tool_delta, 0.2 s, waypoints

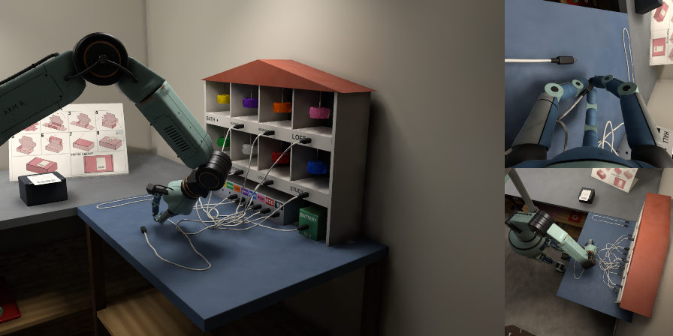R -246 416 1131, -63 62 47, 23 -42 87, 10, tips 0 -9 147, 13 8 147, -9 11 146. Base. Camera 454, 0 24 97, 100 -1 0

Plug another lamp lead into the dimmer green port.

R520519502471496510490t500510495i500500500m511484491 B500500500
